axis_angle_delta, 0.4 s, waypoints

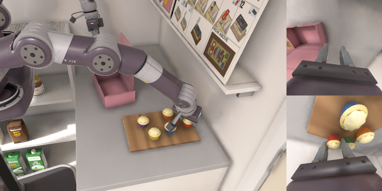R 668 -309 46, 42 28 -86, -56 83 -1, 43. L 455 217 156, 10 -21 -97, 30 94 -17, 39. Base. Camera 223 -825 683, 33 71 -63, 92 -40 4

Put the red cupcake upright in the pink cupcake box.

right position: -3.4 2.2 5.9; rotation: -0.15 0.51 -0.85 5.7; gripper: 3.9
left position: 0.0 0.0 0.0; rotation: -0.75 -0.66 0.00 0.1
base: 0.0 0.0 0.0
